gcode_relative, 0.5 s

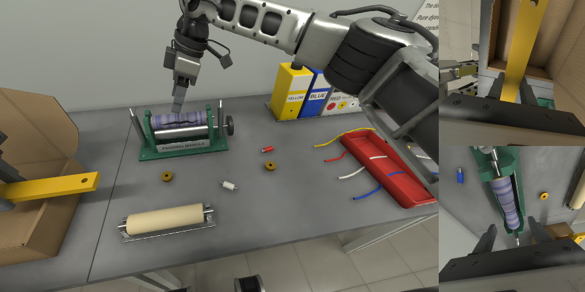R 528 44 164, -2 37 -93, -100 -4 1, 67. L 311 314 139, 0 -1 -100, 100 3 0, 32. Base. Head -8 46. Camera 120 -10 403, 69 -10 -72, -14 -99 0

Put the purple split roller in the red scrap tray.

T1 G91 G1 X1.9 Y4.1 Z-60.9
T2 G91 G1 X-6.0 Y25.2 Z-6.3 A0.0 B0.0 C0.0 S15.9
